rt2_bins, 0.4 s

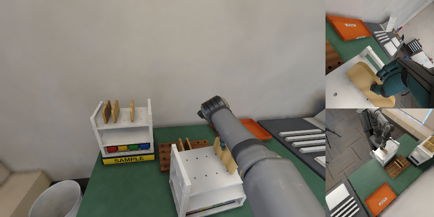R 356 -139 1047, -4 3 -100, 13 -99 -3, 8, tips 13 27 104, 18 48 105, 3 48 105. Base. Camera 29 148 1438, 85 -10 -52, -12 -99 0

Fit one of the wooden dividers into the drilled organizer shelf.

0 128 128 120 128 128 128 255 128 128 128 128 128 128 128 128 128 128 128 128
